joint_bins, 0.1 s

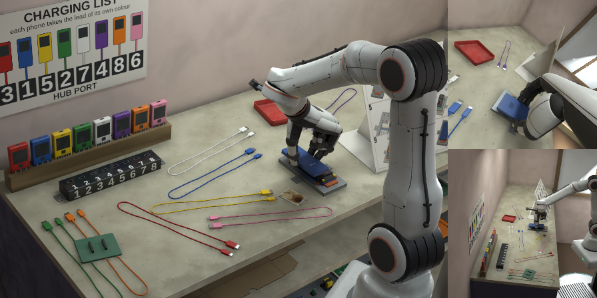R joints 27 9 119 -64 67 93, 425 -331 54, 0 0 -100, -35 -94 0, 45, tips 21 36 177, 34 103 178, 9 102 177, -14 61 80, -31 59 72. Torso joints 422. Camera -144 1156 1139, 39 -72 -57, -85 -52 8

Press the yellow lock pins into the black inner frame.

130 125 132 128 125 129 56 128 128 128 128 128 128 128 128 128 128 128 128 128 128 128 128
